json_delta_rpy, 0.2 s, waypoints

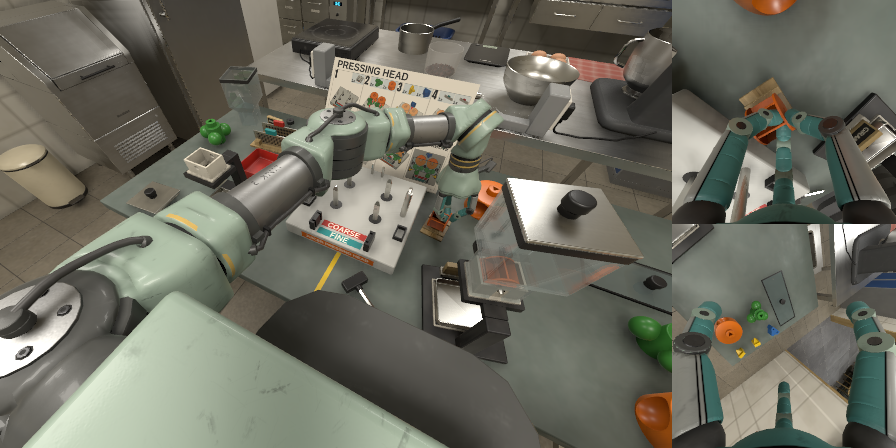R 403 -372 453, 54 -13 -83, 51 -74 44, 142, tips 0 -82 147, 71 41 147, -71 41 147. L 595 -39 61, -5 -15 -99, -14 -98 15, 2, tips 0 9 147, 7 -5 147, -7 -5 147. Base. Head 27 52. Camera 93 31 565, 55 28 -79, 45 -89 0

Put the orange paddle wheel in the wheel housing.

{"right": {"position": {"x": 0.0, "y": -0.1, "z": 0.1}, "middle": {"middle_x": 0.1, "middle_y": 0.0, "middle_z": 0.0}}, "left": {"position": {"x": 1.8, "y": 1.1, "z": 27.8}, "rotation": {"roll": 0.0, "pitch": -0.5, "yaw": 0.5}, "grip": 0.04, "thumb": {"thumb_x": 0.0, "thumb_y": -15.5, "thumb_z": -8.6}, "index": {"index_x": -18.4, "index_y": 11.4, "index_z": -13.5}, "middle": {"middle_x": 18.4, "middle_y": 11.4, "middle_z": -13.5}}, "head": {"pan": -0.1, "tilt": 0.0}}
